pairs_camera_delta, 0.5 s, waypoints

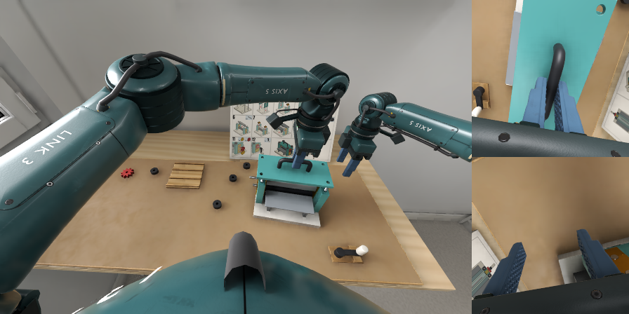R 359 29 585, -2 78 63, -18 62 -77, 62. L 164 12 476, -1 71 71, 16 -70 70, 11. Base. Camera 539, 0 -71 -71

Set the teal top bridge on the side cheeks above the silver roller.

R: position x=+0 y=+0 z=+0 | L: position x=+4 y=+0 z=+1 rotation rx=+0.3 ry=+0.5 rz=+0.4 grip=-11
